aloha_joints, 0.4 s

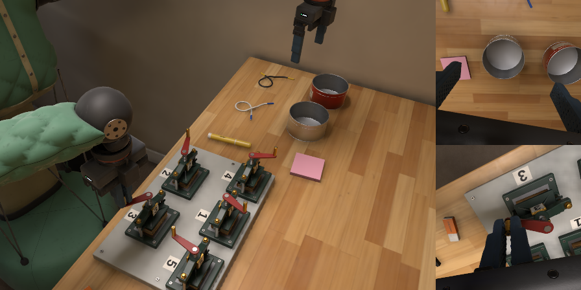R joints 93 39 -90 113 -88 90 -107, 702 -88 139, 0 0 -100, 0 100 0, 7. L joints 132 -16 132 98 49 63 124, 773 477 246, 0 0 -100, 0 100 0, 110. Torso joints 579. Camera 1135 -362 744, -44 58 -69, 79 62 2
[2.303, -0.287, 2.311, 1.705, 0.862, 1.103, 2.168, 1.00, 1.620, 0.682, -1.579, 1.964, -1.532, 1.576, -1.859, 0.07, 0.579]

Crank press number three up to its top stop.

[2.303, -0.287, 2.311, 1.705, 0.862, 1.103, 2.168, 1.00, 1.621, 0.684, -1.577, 1.967, -1.536, 1.574, -1.858, 0.26, 0.579]
